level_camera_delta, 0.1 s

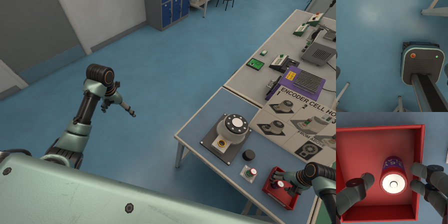R 550 806 111, 0 100 0, -74 0 67, 44, tips 0 -31 146, 12 30 146, -12 30 147. L -239 604 405, 0 100 0, 97 0 -24, 126, tips 0 75 145, 12 -74 147, -12 -74 147. Base. Camera 1664, 0 83 55, 100 0 0

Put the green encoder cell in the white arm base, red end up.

R500488500500500500501t500500500i500500500m500500500 L500500500500500500500 B500500500
